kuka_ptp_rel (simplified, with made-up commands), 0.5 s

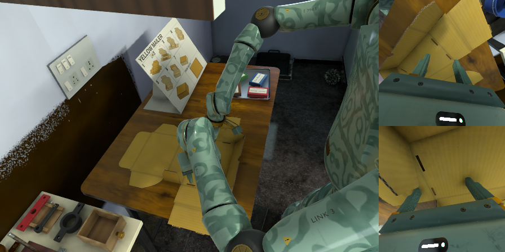R joints 90 10 -124 78 90 -59 96, 519 -60 16, 21 0 -98, -1 100 0, 109. L joints 61 33 -67 99 94 -106 38, 483 135 96, 7 -11 -99, 80 59 -1, 57. Torso joints 320. Base. Camera 295 527 730, 32 -64 -70, -93 -33 -13

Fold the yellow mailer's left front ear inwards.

R: GRIP(110.0)
L: PTP_REL {A1 -0.62, A2 4.35, A3 -2.29, A4 7.86, A5 2.97, A6 -4.18, A7 -13.10}
L: GRIP(66.0)
